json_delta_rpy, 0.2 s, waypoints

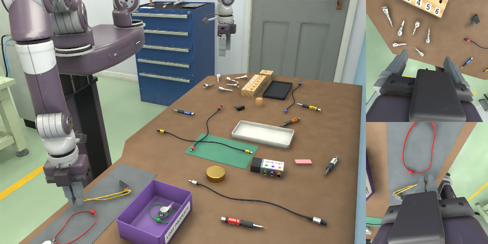R 226 -507 41, 0 0 -100, -94 -35 0, 10. L 427 378 199, 0 0 -100, 0 -100 0, 94. Base. Camera 706 -974 577, -31 82 -48, 94 32 -5

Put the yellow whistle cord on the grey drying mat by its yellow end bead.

{"right": {"position": {"x": -2.9, "y": 1.1, "z": -5.6}, "rotation": {"roll": -0.2, "pitch": 0.1, "yaw": 0.0}, "grip": 0.00}, "left": {"position": {"x": 0.6, "y": 0.1, "z": -0.3}}}
